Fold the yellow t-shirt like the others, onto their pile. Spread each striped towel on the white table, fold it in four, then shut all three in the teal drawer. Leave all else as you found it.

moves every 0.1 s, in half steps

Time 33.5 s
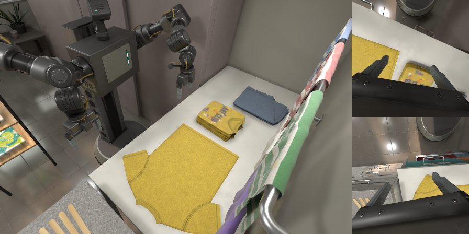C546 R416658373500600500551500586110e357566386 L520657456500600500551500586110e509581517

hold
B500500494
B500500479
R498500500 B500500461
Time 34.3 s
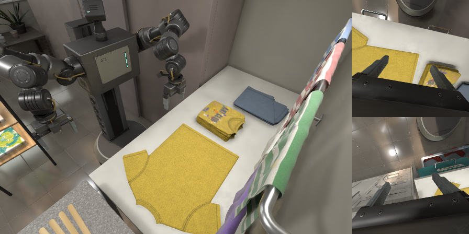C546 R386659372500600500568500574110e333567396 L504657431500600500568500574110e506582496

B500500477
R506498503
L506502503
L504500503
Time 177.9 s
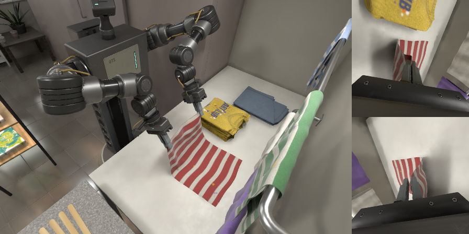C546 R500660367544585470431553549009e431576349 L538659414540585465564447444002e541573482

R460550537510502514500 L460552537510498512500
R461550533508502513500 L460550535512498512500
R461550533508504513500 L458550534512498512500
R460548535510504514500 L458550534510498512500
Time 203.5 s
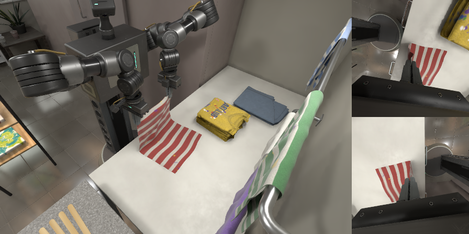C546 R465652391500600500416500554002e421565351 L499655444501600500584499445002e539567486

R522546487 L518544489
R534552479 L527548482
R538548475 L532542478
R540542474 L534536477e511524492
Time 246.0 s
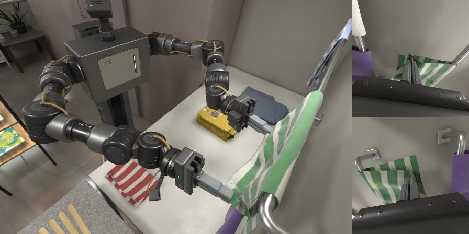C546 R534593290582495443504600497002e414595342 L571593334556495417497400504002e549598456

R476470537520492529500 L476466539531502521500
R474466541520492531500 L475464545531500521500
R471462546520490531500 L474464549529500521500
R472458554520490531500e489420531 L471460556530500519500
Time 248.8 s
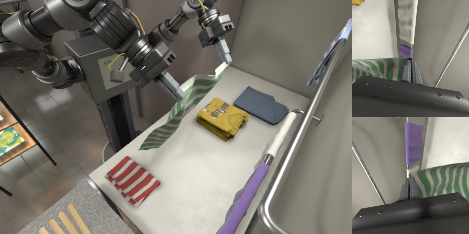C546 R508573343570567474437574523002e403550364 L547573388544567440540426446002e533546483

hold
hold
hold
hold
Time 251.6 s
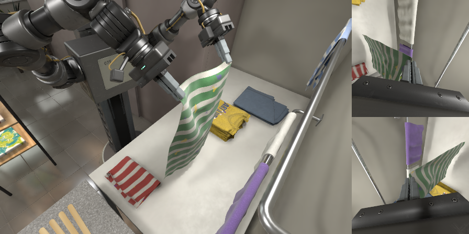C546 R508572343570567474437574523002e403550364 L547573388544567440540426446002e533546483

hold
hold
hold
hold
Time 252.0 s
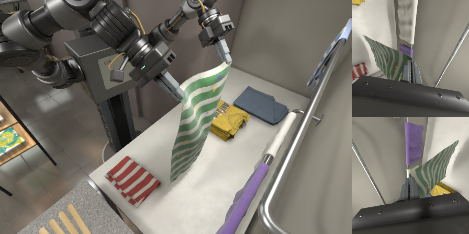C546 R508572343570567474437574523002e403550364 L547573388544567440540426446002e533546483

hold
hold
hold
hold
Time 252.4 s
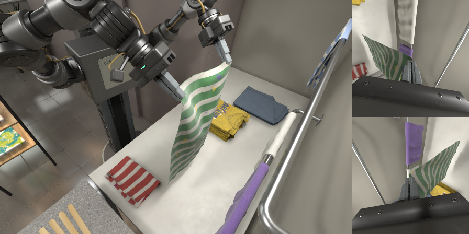C546 R508572343570567474437574523002e403550364 L547573388544567440540426446002e533546483

hold
hold
hold
hold
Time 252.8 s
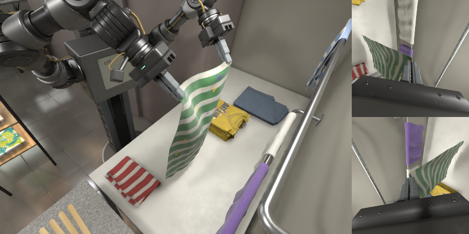C546 R508572343570567474437574523002e403550364 L547573388544567440540426446002e533546483

hold
hold
hold
hold
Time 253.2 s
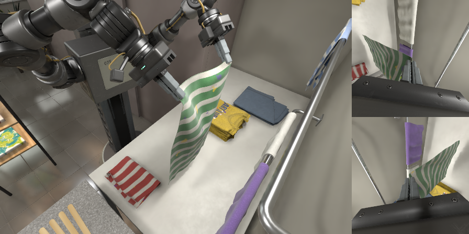C546 R508572343570567474437574523002e403550364 L547573388544567440540426446002e533546483

hold
hold
hold
hold
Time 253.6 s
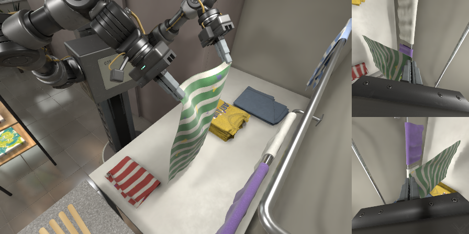C546 R508572343570567474437574523002e403550364 L547573388544567440540426446002e533546483

hold
R513500496500500498500 L513500496498500498500e499496506
R528502490499500496500 L529500492496498497500e498494512
R549506483497500491500 L551502485493498495500e500494516
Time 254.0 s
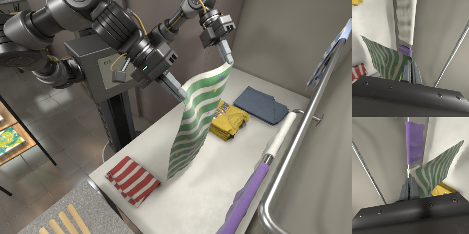C546 R510573342571566474438575523002e405550364 L549573387545566440539425447002e533546484

R564510477496500489500 L565504481491496493500e502496514
R571514474496500487500 L572508478489496492500e507500509
R569516474494500487500 L570510476489494492500
R564518475494502487500 L566512478489494492500
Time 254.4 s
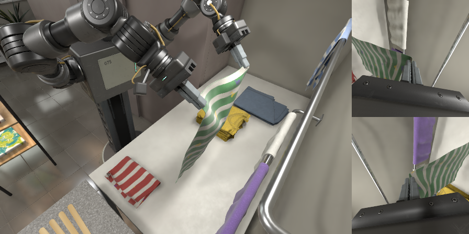C546 R523575338575560473444580521002e413555363 L562574383549560437537420453002e534546486

R562518475494502487500 L564514477489494492500
R560522475496502487500 L564516477489496492500
R561524473496502487500 L562518475489496490500
R563530471494504487500 L565522471489496490500
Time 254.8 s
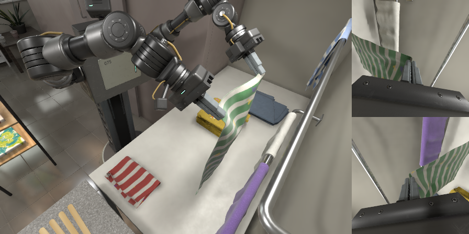C546 R535579333579553470450585519002e422561363 L574577379554553435534415459002e539551484

R564534467494506487500 L565526469489496490500
R561540469494506487500 L563532469489496492500
R555542472494506487500 L556536474489496492500
R541546482496506489500 L541542484491498493500
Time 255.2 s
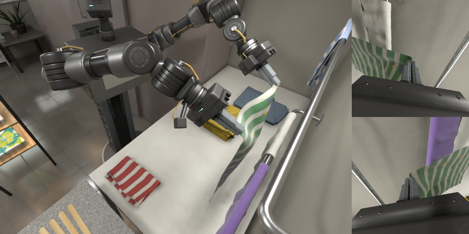C546 R547587327582545465458589517002e431569363 L587583373559546433530411466002e544559480

R522550489497506491500 L523544493493498493500
R502556502499506496500e491524478 L501552504496496497500
R486562510500506500500e482518475 L486560514500494500500
R478566515502504502500e480516475 L477568519502496502500
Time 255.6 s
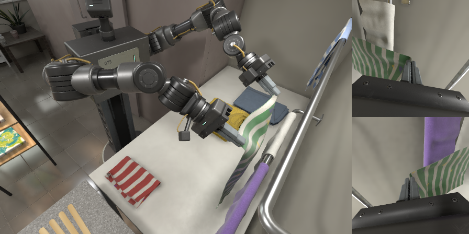C546 R549598326582542461462591518002e431575359 L589594373562542434529409469002e549564481

R475566518503504505500 L472566522504496503500
R473562520505504509500 L472564526507496507500
R472556526506504511500 L468558527511498510500
R465552529506504513500 L463556531511500510500
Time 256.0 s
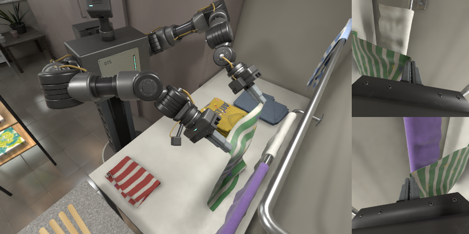C546 R544610330579547460458588521002e427578355 L583606378561547437533412466002e551566482

R461550533506506513500 L458552534511500510500e501498506
R458548536506506513500 L456550538511498510500e499494506
R458546538508504513500 L456548538510498512500e499494504
R456548538508504513500 L456550538510498512500
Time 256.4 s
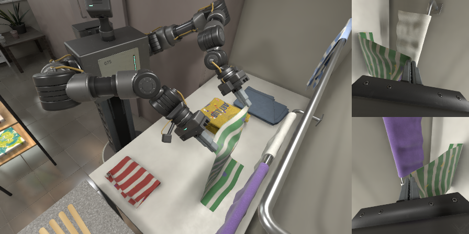C546 R537619337573555460452584527002e425578354 L575616385558555440539416461002e551566484

R456548536508504513500 L458552538510498512500
R458550536508504513500 L458552538513498510500e494492499
R460550535508504513500 L458552536513498510500e490490497
R460552535508504515500 L456552534512498512500e493494495
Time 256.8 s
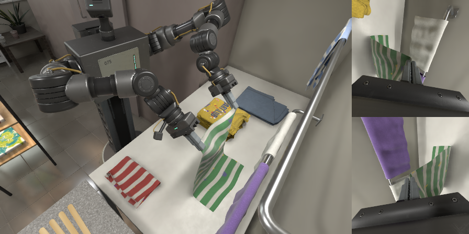C546 R528629344567563461446578532002e423578352 L567626392555563445545422455002e551565484

R458552534508504515500 L458554534512498512500
R460550535508504513500 L460552535512498512500
R462550535508504513500e504502501 L460552535510498512500
R462550535510504514500e506500503 L458552536510498512500
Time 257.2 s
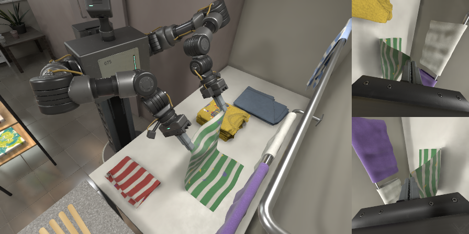C546 R521639350560571463440571537002e424579352 L559636399551571451551430451002e551566482

R460550535510504514500 L456554536510498512500
R458552534508504513500 L458554536513498510500
R459552532508504513500 L458552534513498510500
R461552533508504513500 L458552534512498512500
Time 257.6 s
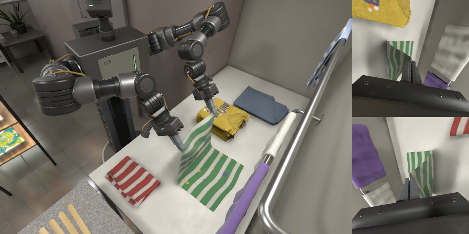C546 R513649357553577465435563543002e425581352 L551647405546578457556437447002e551568480

R462552535510504514500 L458554534510498514500e492498487
R460552535510504516500 L460552535510498512500e484488483
R460552535510504516500 L458552536512498512500e487494482
R458550534510504514500 L458552536514498514500e497510481
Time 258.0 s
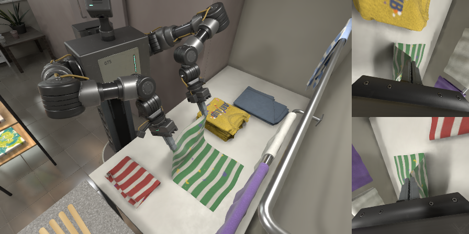C546 R505659363544584469431554548002e427584352 L543657412540584463562445443002e549568476

R460552535510504514500e511502506 L458554536512498514500e501518482
R462552535510504514500e511492510 L460554535512496514500
R462550535510504516500e513500508 L460554537512496514500
R458550534512504516500e512514502 L458554536512496514500
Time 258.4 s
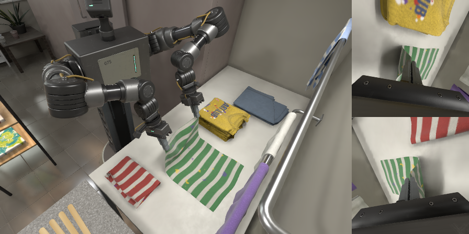C546 R497669370536590474428544553002e429584353 L535668419533590471568456441002e549571472

R461550533512504514500 L458552534512498512500
R461552533512504514500 L458554534512498512500
R461552533510504514500 L458552534512498514500
R461550533510504514500 L460552535510498514500e513546484
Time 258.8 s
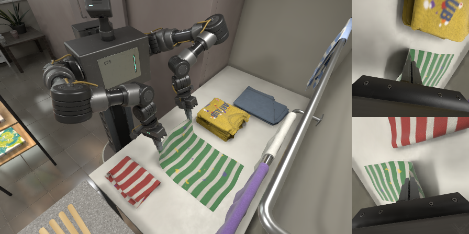C546 R490679376526594480426533558002e431589353 L527678426526594479572467439002e550577468

R460550535510502514500 L460552537510500514500e511550483
R462550535510502514500 L458554536510500512500
R460550535512502514500 L458554534512500512500
R461548533512504514500 L458552534512500514500
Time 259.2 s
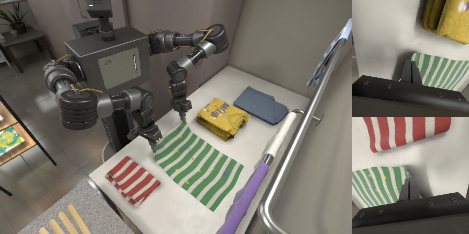C546 R482689383517597486424523561002e434596352 L519688432518597486574477437002e551587464

R461548533512504514500 L460552535512500514500
R458548536512502514500 L458550538512500514500
R458544538512500514500e506528499 L458546538512500514500
R463536533510500512500e504524499 L463536533510500514500
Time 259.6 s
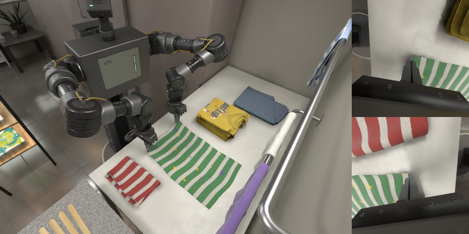C546 R474698390508599493424510564002e435603352 L511698439509599493576489436002e552596461

R472526524507500509500 L470526524507500509500
R484514514 L484514514503500505500
R493506505502500502500 L493506505502500502500
hold
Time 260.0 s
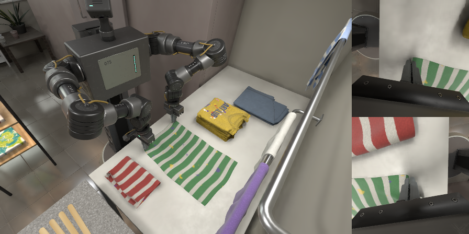C546 R470702393504600496424506564002e436605352 L507702443504600496576495436002e553600460

L500498500
hold
R498502500500500500510 L500498500500500500510
R498502502 L498500500
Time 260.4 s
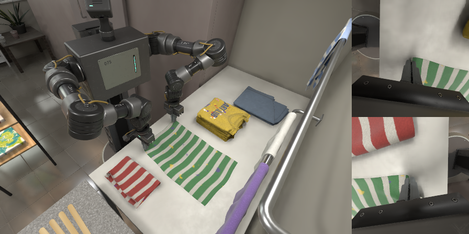C546 R470702393504600496424505564002e436605352 L507702443504600497576495436002e553600460

R495502503502500500516 L498500502502500500516
R495500505502500502500 L493500505502500502500
R489498508503500505500 L491500507503500505500
R482496515505500507500 L488498510505500507500
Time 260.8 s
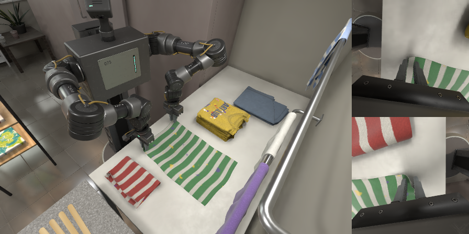C546 R469702394502600498424503564018e436606352 L505702443503600498577497436018e553600460

R474496522507500507506 L488496512507500507506
R468494527507500507500 L483494516507500507500
R466488525507500509510 L482488513507500509510
R473476520509500509500 L484476512509500509500
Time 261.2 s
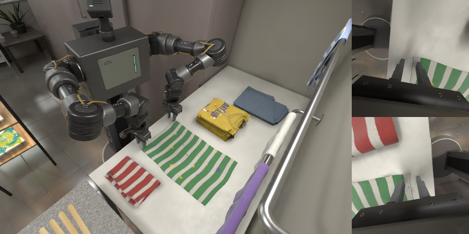C546 R463701398497600502424497564034e435605352 L503700446497600502577503436034e554600462

R484458512509500509510 L493458507507500509510
R496440499 L502442498e502442525
R503444494 L507444493502500502500
R503468496 L507468495
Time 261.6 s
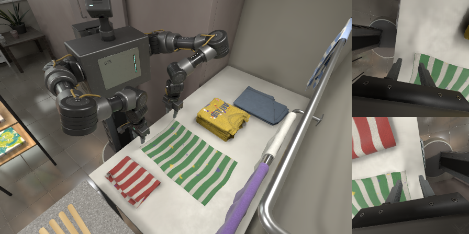C546 R462691399493600506424491564044e432598351 L502691446493600505576508436044e554591466

L502490498
hold
hold
R500500500
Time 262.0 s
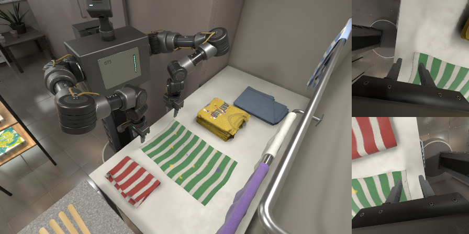C546 R462690399493600506424491564044e432597351 L503690446493600506576509436044e554590466

hold
hold
hold
hold
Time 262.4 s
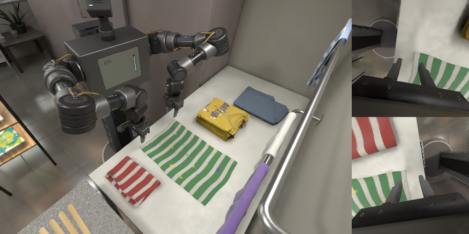C546 R462690399493600506424491564044e432597351 L503690446493600506576509436044e554590466

hold
hold
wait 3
R505506497498500498500 L505506497498500498500
R509514491497500495500 L509514491497500495500
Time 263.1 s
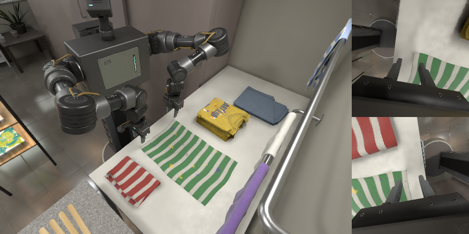C546 R462691399494600505424492564044e432597351 L503690445494600505576508436044e554590466

R514522488493500493500 L514524488495500493500
R517530484491500491497 L518530487493500491500
R516534486491500491500 L518532489491500491500
R514536490491500491500e510520501 L514534490491500491500
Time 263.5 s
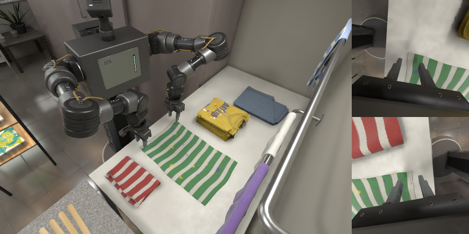C546 R465697396500600500423500564041e434601351 L506696443500600500577501436044e554594464

R509534493493500491500 L507536493493500493500
R503534496495500493500 L505536497495500493500
R500530498 L502530498
R500524500 L500522500
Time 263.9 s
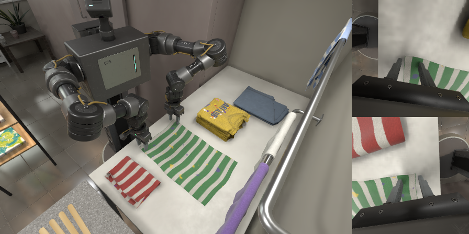C546 R466703395503600497424504564041e435606351 L507703442503600498576496436044e553600461

L500512500
hold
R500504500
hold
hold
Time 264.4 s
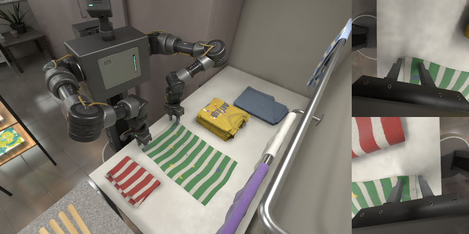C546 R466703395503600497424504564041e435607351 L507703442503600498576496436043e553602461

R502504500500500500497 L502502500500500500494
R502504498500500500493 L502502498500500500490
R505504497 L505502497
R507504495500500500494 L507502495500500500495
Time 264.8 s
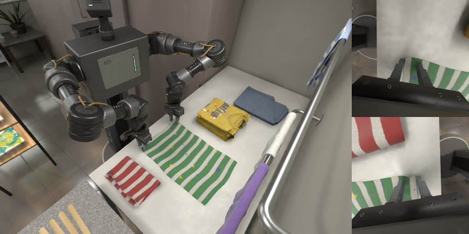C546 R466704395503600497423504564029e435607351 L507704442503600498576496436029e554602461

R507504493 L507502495
R505504495498500498497 L507502495500500500495
R505504495 L505502495
R505504497500500500495 L505502497500500500497
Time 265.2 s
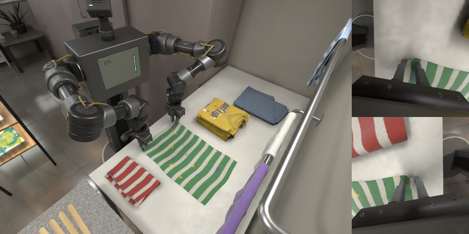C546 R467704395504600497423505564021e435607351 L508704441503600498576496436022e554602462

R505504495 L505502497
R505504495500502500497 L505502497500500500495
R505504495 L505502495
R505504497500500500496 L505502497500500500496
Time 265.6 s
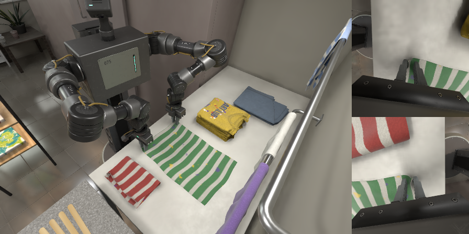C546 R468704394504600497424505565014e435607351 L509704441503600497576496436013e554602462

R505504497 L505504497
R503504496500500500493 L505504497500500500493
R505506493500500500493 L507504495500500500493
R507506491 L507504495
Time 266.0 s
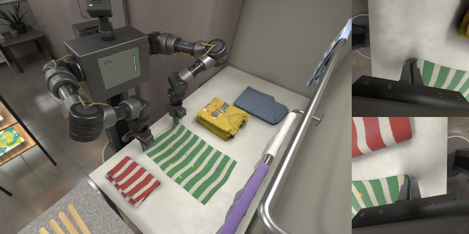C546 R469703393504600497424505564005e435607351 L510703440503600497576495436005e555602462

L507504495
hold
hold
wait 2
R500494500 L500492502
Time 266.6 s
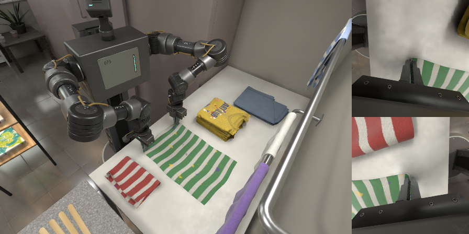C546 R470703393504600497424505564005e435607351 L511703439503600497576496436005e555602463

R500478502 L499476504
R499456506 L499456508
R497440510502500500495 L496440512e496442516
R498432514502500502500 L496432516502500502500e496434524
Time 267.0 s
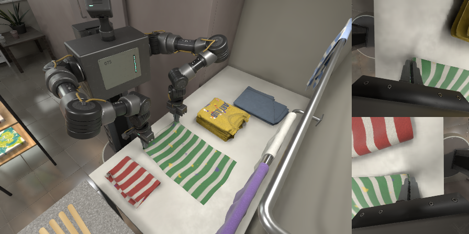C546 R470697394504600497424505564003e434602352 L510696441503600497576496436004e555595465

R500432516 L499432518
R504434517502500502500e500440516 L501434518504500503500
R504434515502500502500e495428519 L503434519
R502434514501500504500e494420525 L502434516504500503500
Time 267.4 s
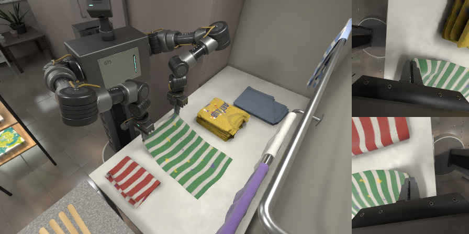C546 R470683397502600498424503564003e434590354 L510683444502600499577498436004e554583471

R500432514503500505500e489428523 L500434514
R500434510 L498434512502500502500
R499432506 L499432508502500502500
R497434504 L497434504
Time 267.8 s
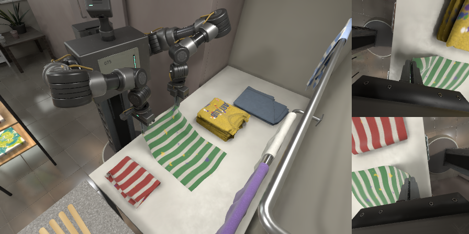C546 R470670399500600500423500564003e431578358 L510670446500600499577499436004e554572480

R495432503 L495432503
R495432503 L495432503
R495434503 L495432503e480450537
R498432502 L497432504
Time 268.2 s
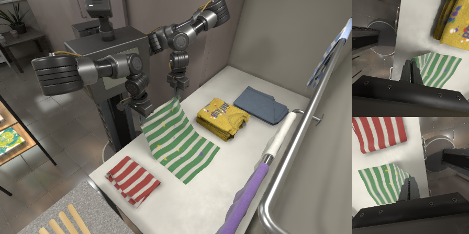C546 R469657399500600500423500564003e426569360 L510657447500600500577500436004e551563487

R498432502 L497432504
R498432502e473452520 L498432502
R495434503e470444528 L498434502
R498444502e469444532 L498446502
